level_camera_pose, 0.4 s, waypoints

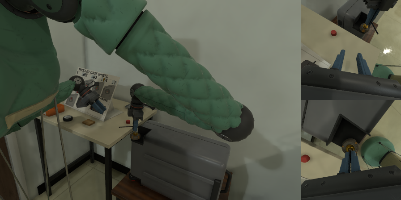R -51 501 889, -5 100 -1, 28 0 -96, 4. L -247 449 986, 71 70 -11, -15 0 -99, 34. Base. Camera 559, 2 35 94, 100 -7 0
R487625472495600499528500404004 L438612496571570489485500401034 B500500500

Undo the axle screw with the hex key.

R488622472496600497569500427000 L438612496571570490486500401034
